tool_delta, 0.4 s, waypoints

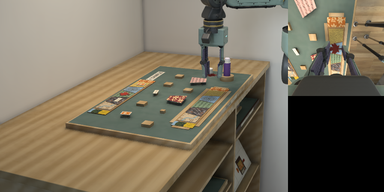R 213 421 1440, 0 100 1, 90 0 -44, 34. Camera 527, -1 33 94, 100 4 0

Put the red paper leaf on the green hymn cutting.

R415502535500499500492
